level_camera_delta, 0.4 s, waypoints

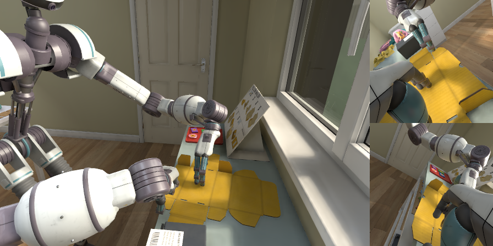R -51 513 575, 6 98 20, 30 -21 93, 37, tips 22 19 142, 22 98 144, 8 55 93. L 79 528 755, 1 100 -2, 27 2 96, 119, tips 21 12 152, 30 -124 155, 5 -133 152. Base. Camera 1346, 1 39 92, 100 -1 0

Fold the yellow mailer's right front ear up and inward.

R502525499500500500499t500500500i500500500m500500500 L500521502502501501487t501483504i500509502m500505502 B500500500
